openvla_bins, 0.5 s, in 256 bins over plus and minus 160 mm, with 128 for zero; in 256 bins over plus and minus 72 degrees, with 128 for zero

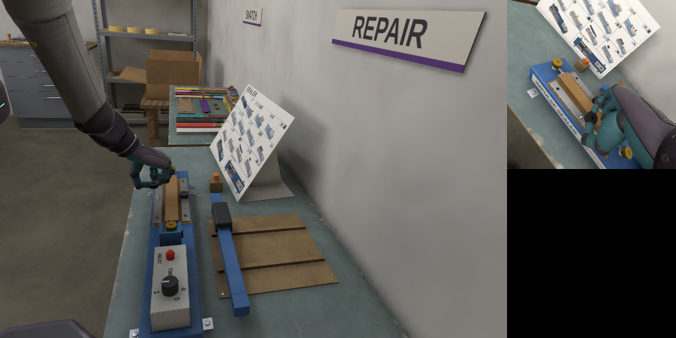R -251 48 768, -8 89 45, 82 -19 53, 10, tips 18 29 106, 18 63 108, 6 45 62, -10 42 56, -22 42 51. Base. Camera 511, 8 -89 -45

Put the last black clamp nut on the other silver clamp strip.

130 141 141 129 113 120 0 128 128 128 128 128 128 128 128 128 128 128 128 128 128 128 128 128 128
